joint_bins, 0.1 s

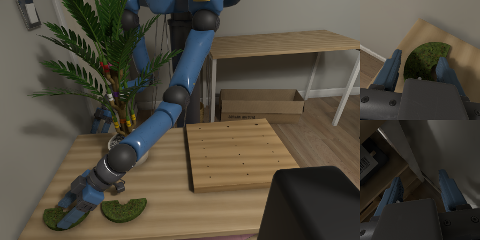R joints -7 -21 127 -7 -64 10, 449 -198 639, 68 -3 -74, -5 -100 0, 60. L joints 3 49 44 42 -52 -53, 844 144 742, 67 -49 -56, -59 -81 0, 60. Torso joints 438. Base. Camera 982 623 1264, -71 -45 -55, -50 86 -6

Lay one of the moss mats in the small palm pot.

128 128 128 128 128 128 164 128 128 125 129 130 126 162 128 128 128 128
